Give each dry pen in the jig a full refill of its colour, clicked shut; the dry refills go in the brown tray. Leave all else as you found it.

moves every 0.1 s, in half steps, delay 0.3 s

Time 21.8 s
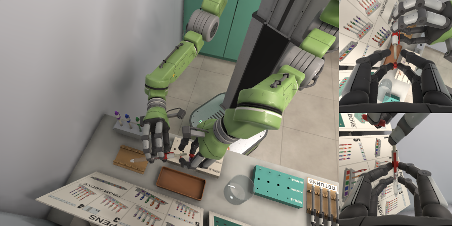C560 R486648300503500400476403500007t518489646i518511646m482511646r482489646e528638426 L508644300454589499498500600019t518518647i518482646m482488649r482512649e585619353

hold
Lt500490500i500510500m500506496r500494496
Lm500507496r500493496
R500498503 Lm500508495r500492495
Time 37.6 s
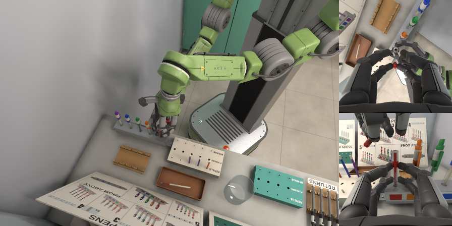C560 R485690340468501405405500532007t519489646i518512647m482511646r482489646e545649452 L490669340484599495480502598019t518517646i518482647m482488647r482510647e572623366

L496486499494512558500
Re498498499 L494488498493516570500e601572526
L492490497493516572500
L491496498492514567500
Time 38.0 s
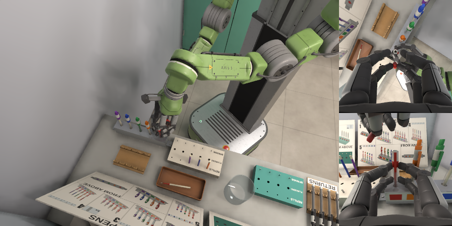C560 R485690340468501405405500532007t519489646i518512647m482511646r482489646e545649452 L488666339470595494483501599019t518517646i518482647m482488647r482510647e578627367

L492502497492512557500
L497510498495506536500
L500516500498502516500
hold
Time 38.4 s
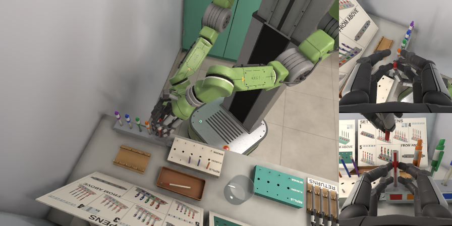C560 R485690340468501405405500532007t519489646i518512647m482511646r482489646e545649452 L485664339427568497495499600019t518517646i518482647m482488647r482510647e598640373

L502504501
hold
hold
L499502502
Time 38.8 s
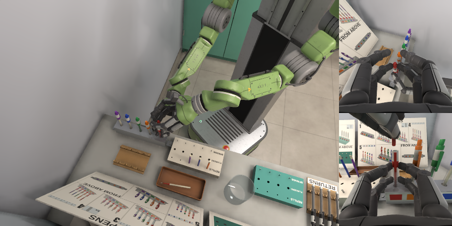C560 R485690340468501405405500532007t519489646i518512647m482511646r482489646e545649452 L484666339417556498498501600019t518517646i518482647m482488647r482510647e604644376

L499504502
L499506502
L499508504
L500512503
